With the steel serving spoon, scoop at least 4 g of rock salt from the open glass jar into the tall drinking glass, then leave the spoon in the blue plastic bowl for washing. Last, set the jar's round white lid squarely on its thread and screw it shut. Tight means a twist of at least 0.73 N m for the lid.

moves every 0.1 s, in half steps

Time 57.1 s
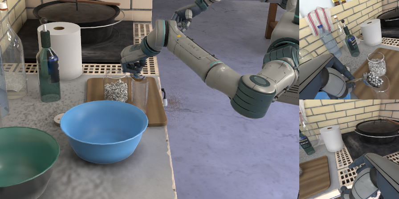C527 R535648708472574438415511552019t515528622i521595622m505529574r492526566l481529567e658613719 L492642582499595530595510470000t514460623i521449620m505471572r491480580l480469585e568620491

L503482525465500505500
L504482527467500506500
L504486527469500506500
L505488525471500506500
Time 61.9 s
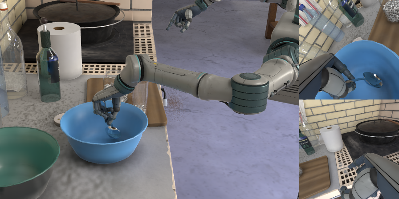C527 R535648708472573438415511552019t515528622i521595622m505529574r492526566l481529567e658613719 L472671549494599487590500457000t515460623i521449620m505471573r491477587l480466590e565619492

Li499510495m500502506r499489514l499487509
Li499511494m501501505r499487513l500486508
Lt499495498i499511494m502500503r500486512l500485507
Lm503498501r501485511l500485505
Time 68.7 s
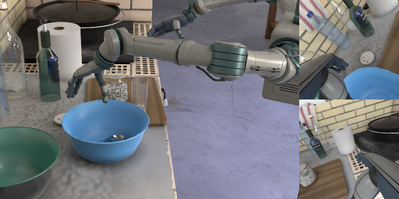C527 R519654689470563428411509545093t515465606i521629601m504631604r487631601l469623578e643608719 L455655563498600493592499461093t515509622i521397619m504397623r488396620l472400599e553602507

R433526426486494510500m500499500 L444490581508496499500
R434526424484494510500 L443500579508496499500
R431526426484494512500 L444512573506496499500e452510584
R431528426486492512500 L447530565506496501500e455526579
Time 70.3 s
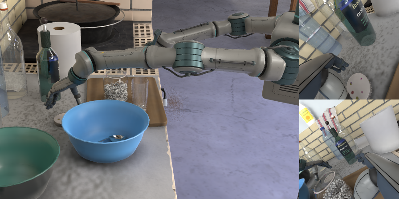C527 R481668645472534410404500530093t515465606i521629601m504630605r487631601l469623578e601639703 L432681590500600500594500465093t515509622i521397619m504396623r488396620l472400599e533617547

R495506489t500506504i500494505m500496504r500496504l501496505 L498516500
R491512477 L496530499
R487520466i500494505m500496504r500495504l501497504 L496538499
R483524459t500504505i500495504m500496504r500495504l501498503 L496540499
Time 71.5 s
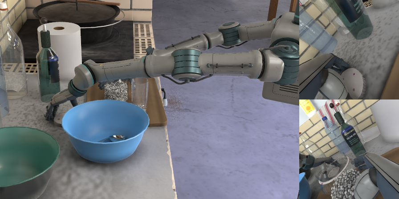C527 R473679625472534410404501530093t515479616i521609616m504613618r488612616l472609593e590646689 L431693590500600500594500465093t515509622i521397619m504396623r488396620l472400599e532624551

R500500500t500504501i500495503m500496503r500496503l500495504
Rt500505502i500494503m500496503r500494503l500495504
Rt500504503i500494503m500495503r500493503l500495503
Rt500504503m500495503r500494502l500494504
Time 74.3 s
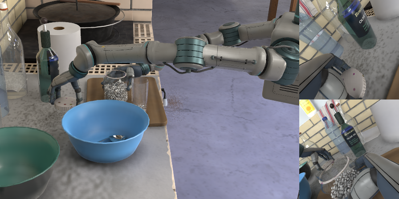C527 R474679625472534410404500530085t515497623i521599620m504596623r487596620l472593602e590646689 L433673591500600500594500465071t516497623i522411623m504409623r487414620l472416606e533614547

L509394511500498500500e507452493
Rt502554489r501491501 L511396512500496498500
L522412519500488498500
L532432531500474500500
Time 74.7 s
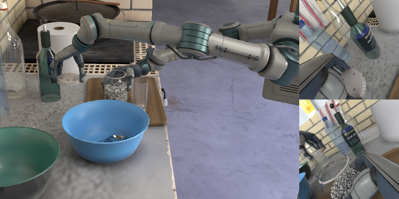C527 R473679625472534410404500530085t515497623i521599620m504596623r488596620l472593602e590646689 L437653595500600501596500472071t516497623i522411623m504409623r487414620l472416606e535603545

L539460538498466502500
L541484538498464500500
L539498536500462500500e515464524
L539502536500462500500e514468530
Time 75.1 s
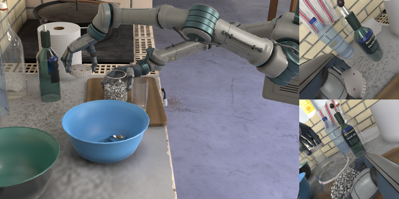C527 R473679625472534410404500530085t515497623i521599620m504596623r488596620l472593602e590646689 L445649602500600500600500496071t516497623i522411623m504409623r487414620l472416606e539592549

L540504536500462500500t501448484i498533497m501517498e513472538
L539504538500462500500
L541504538500462500500
L539504538500464502500
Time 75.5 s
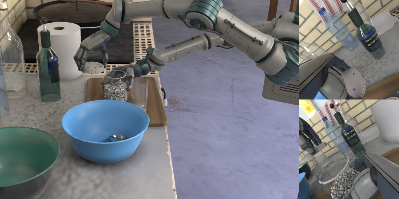C527 R473679625472534410404500530085t515497623i521599620m504596623r488596620l472593602e590646689 L455650611500600500596500527071t516496623i522411623m504409623r487414620l472416606e543587558

Rt501554489i500477503 L539504536500464502500
L539504536500464500500
L539502538500462500500
L539504538500462500500
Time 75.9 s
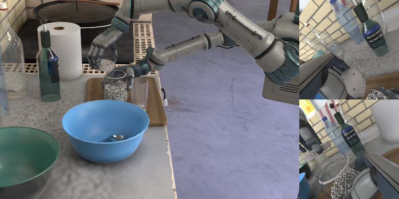C527 R473679625472534410405500530085t515497623i521599620m504596623r488596620l472593602e590646689 L464651619499600500585500553071t516496623i522411623m504409623r487414620l472416606e546584570

L539504538500464500500e509512550
L538504533500468500500
L531502526500474500500
L520502517500482500500
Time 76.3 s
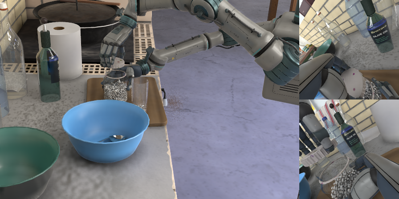C527 R473679625472534410405500530085t515497623i521599620m504596623r488596619l472593602e590646689 L471652626499600500571500571071t516496623i522411623m504409623r487414620l472416606e549586580

L509502507500490498500
hold
Lt500448484r502508499
L500500500
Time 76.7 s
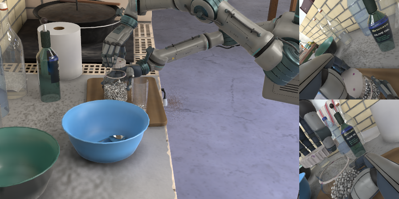C527 R473679625472534410405500530085t515497623i521599620m504596623r488596619l472593602e590646689 L472652626500600500569500573071t516496623i522411623m504409623r487414620l472416606e549587582

hold
L500508500
L500520498
Rt500553489i500477503m501481499r500490501 L502528498
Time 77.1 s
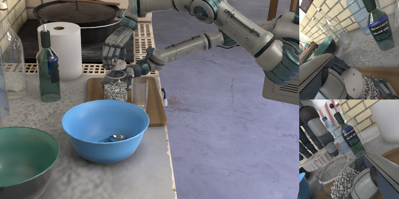C527 R473679625472534410405500530085t515497623i521599620m504596623r488596619l472593602e590646689 L472655626500600500569500573071t514496623i522411623m504409623r488414619l472416606e549588582

L502528500
L500524500
L500520500
L500518500
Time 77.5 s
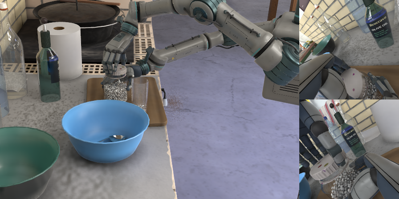C527 R473679625472534410405501530085t515498623i521599620m504596623r487596619l472593602e590646689 L473660626500600500569499573071t514496623i522411623m504409623r488413619l472416606e548589583

hold
Rt504555489i500474503m500483500r500493501 Lt503449484
hold
hold
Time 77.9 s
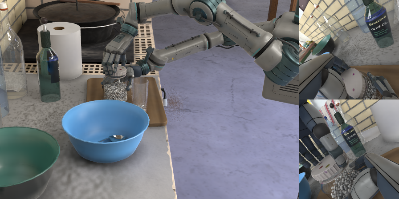C527 R473679625472534410404500530085t515498623i521599620m504597623r487596619l472593602e590646689 L473660626500600500569500573071t514496623i522411623m504409623r488413619l472416606e548589583

hold
Lt504449485
hold
L500502500500506500500
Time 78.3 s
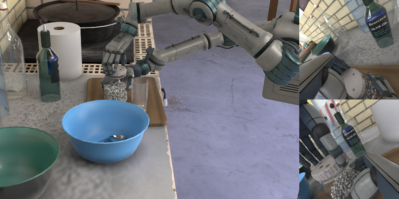C527 R473679625472534410404500530085t515498623i521599620m504597623r487596619l472593602e590646689 L473660626500600500569500572071t514496623i522411623m504409623r488414619l472416606e548589583

L500504500500520500500
L502504500500538500500e497476461
L502506500500560500500
L502506500500576500500
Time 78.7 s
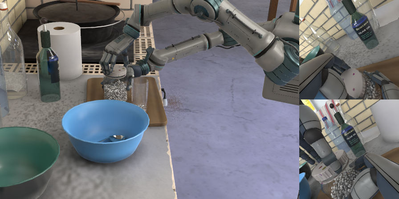C527 R473679625472534410405500530085t515498623i521599620m504597623r487596619l472593602e590646689 L473660627500600501586499551071t515497623i522411623m504409623r488414619l472416606e548584575

L502506498498580500500e488482414
L502506498498582500500
R498502500500500500500 L502506498500582500500t504449484i497533497r502509500
L502508498500582502500e480526410
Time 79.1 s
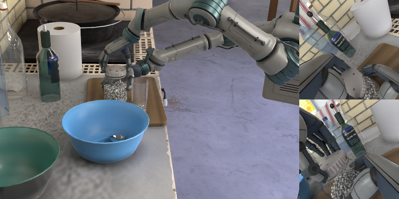C527 R473679625472534410404500530085t516498623i521599620m504597623r487596619l472593602e590646689 L474660627502600500600498492071t516497623i521411623m504409623r488414619l472416606e545583556

L502508498500582502500e477542414
L503510496500582500500e477554420
L503510496502582500500e477564432
L503510496502582500500t500450484i499534497e477572448
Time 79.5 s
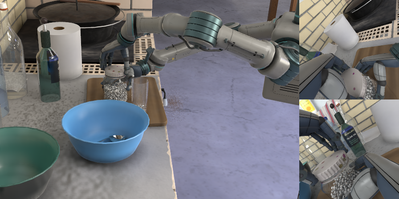C527 R473679625472534410405500530085t516498623i521599620m504597623r487596619l472593602e590646689 L475659626501600500573499431071t518496623i520411622m503409623r488414620l472416606e540594540

L503512496502582500500e478576467
L501512496502584498500e479572489
L501512496500582498500t499450484e480566511
L501512496502582498500
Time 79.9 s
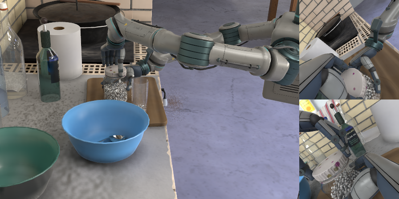C527 R473679625472534410405500530085t516498623i521599620m504597623r487596619l472593602e590646689 L475659625500600499520499402071t517496623i520411622m503409623r488414620l472416606e535608538

L499512496502582498500
L498510498502578498500
L498510498502560498500t498450484
L498510500502538498500
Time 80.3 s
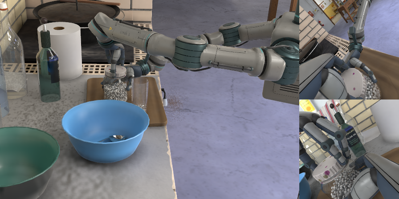C527 R473679625472534410405500530085t516498623i521599620m504597623r487596619l472593602e590646689 L475659625500600500472500404071t517496623i521411623m503409623r488414620l472416606e533615550

R500500500 L500510500500518498500
hold
hold
Lt497450484m502518499
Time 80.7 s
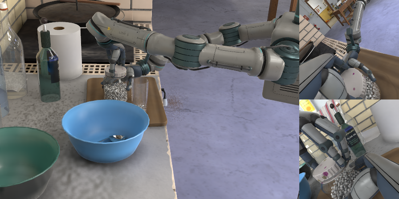C527 R473679625472534410405500530085t516498623i521600620m504597623r487596619l472593602e590646689 L475659625500600499467499406071t517496623i521411623m503409623r488414620l472416606e532615554

L498510502
hold
hold
Lt497466494i499522500m501512500r501506500
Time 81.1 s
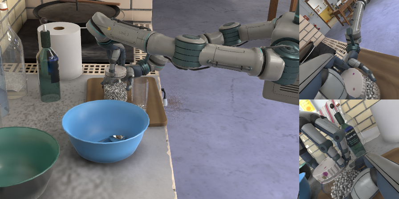C527 R473679625472534410405500530085t516498623i521600620m504597623r487596619l472593602e590646689 L475659625500600499467499406071t516496623i521411623m504409623r488414620l472416606e532615554

Lt499492500i500505501m500503500r500501500
Lt500501500i500498500m500498500r500498500l500499500
Lt500503500i499497500m500496500r500496500l500497499
Lt500507499i499494499m500493500r500493500l500493498
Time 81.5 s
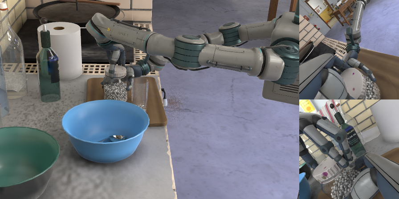C527 R473679625472534410404500530085t516498623i521600620m504597623r487596619l472593602e590646689 L475660625500600500467500406079t516500623i521408622m504406623r488411620l472414605e532616554

L498504500502500500500t499511498i499489497m500489500r500491500l500490496
Lt499507499i500490497m500494500r500492500l500490496
Lt499501500i500496499m500499500r500493500l500493497
L500500500500496500500i500501500
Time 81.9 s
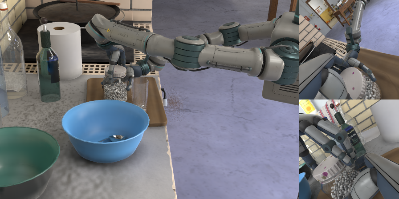C527 R473679625472534410405500530085t516498623i521600620m504597623r487596619l472593602e590646689 L475661625500600500467500406093t515507622i521398620m504399623r488401620l472403601e532616554

L500502500500482500500t500497500
L498500502500462500500
L498500502498436502500e510480431
L500500502498416502500
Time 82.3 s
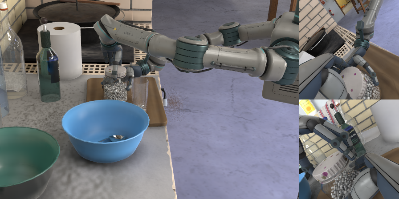C527 R473679625472534410405500530085t516498623i521600620m504597623r487596619l472593602e590646689 L475661625500600499503499400090t515505622i521400620m504400623r488399620l472402601e533613544

L500498502500408502500
L499498504502408502500i500501501
L499498504501410504500
L499498506499412504500e531402537
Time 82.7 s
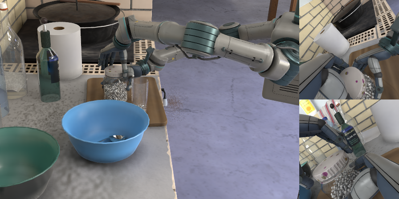C527 R473679625472534410405500530085t516498623i521600620m504597623r487596619l472593602e590646689 L475661626500600500566500425090t515505622i521401620m504400623r488399620l472402601e538599537

L497498504500410502500e544386579
L494496499500408502500
L492492499499406504500
L494494501497406504500
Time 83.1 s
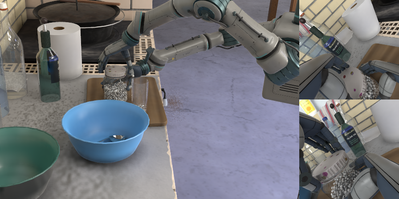C527 R473679625472534410404500530085t516498623i521600620m504597623r487596619l472593602e590646689 L474661626500600501599500484090t515505622i521401621m504400623r488399620l472402601e548579557

L494496501498406502500e531488611
L496498501500408502500
L498500502500408502500
L501500504498414502500e503548583
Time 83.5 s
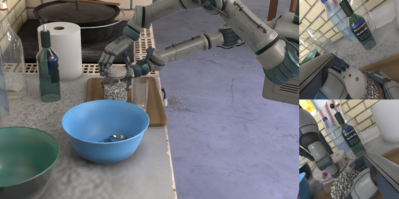C527 R473679625472534410405500530085t516498623i521600620m504597623r487596619l472593602e590646689 L473660626499600501586500551090t515505622i521401621m504400623r488399620l472402601e553580579

L503500506498434500500
L501502504498456498500e487542533
L502502502498480498500
hold
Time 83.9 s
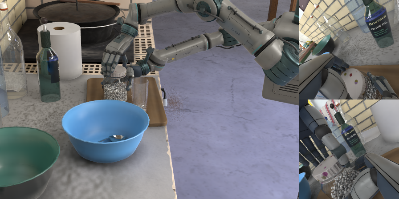C527 R473679625472534410405500530085t516498623i521600620m504597623r487596619l472593602e590646689 L473661626500600500569500573090t515505622i521401621m504400623r488399620l472402601e552588587

L502502500500500500500
hold
hold
hold
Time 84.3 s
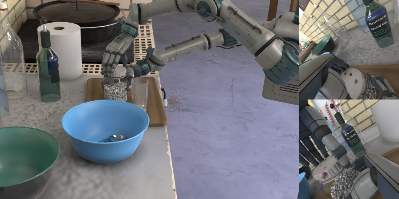C527 R473679625472534410405500530085t516498623i521600620m504597623r487596619l472593602e590646689 L473661626500600500569500573090t515505622i521401621m504400623r488399620l472402601e552588587

hold
hold
Lt500495500i500505501m500504500r500504500l500504502
hold
